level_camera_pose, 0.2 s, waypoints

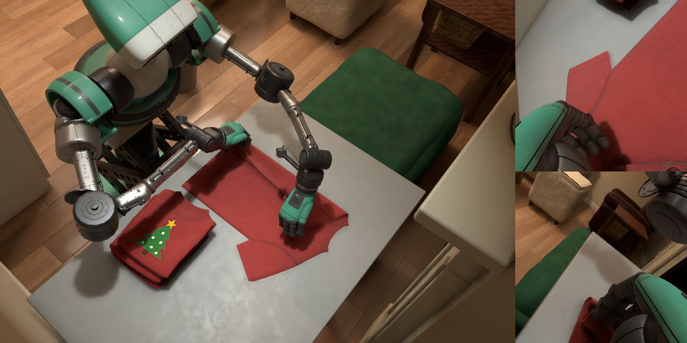R -20 1145 871, 11 98 14, 64 -18 75, 26, tips 15 26 124, 21 68 125, 4 67 125, -12 68 122, -28 70 109. L 164 1143 609, 25 97 2, 63 -18 76, 26, tips 15 -27 124, 21 -67 126, 4 -68 126, -13 -68 121, -28 -70 109. Base. Camera 1952, 4 83 56, 100 -5 0
R495786468511598514564482575026t500500500i500500500m500500500r500500500l500500500 L541786402525597502563482576026t500500500i500500500m500500500r500500500l500500500 B500500500

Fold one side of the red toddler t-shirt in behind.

R494786467509599512563485576027i500501500l500499500 L540786401523597500563486576026l500501500
